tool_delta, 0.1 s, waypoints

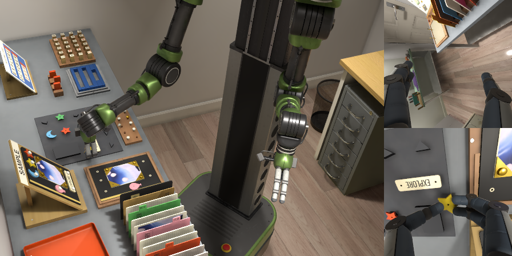R -290 1401 1356, -3 100 7, 37 8 -93, 13, tips 0 -16 129, 12 15 130, -12 15 130. L 352 1194 998, -16 65 -74, 13 76 64, 126, tips 0 75 145, 12 -74 147, -12 -74 147. Base. Camera 1434, 5 68 73, 100 -8 0

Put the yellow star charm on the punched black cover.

R513627500499503531487t500503499i500499500m500498499 L500500500499500501500 B499500500
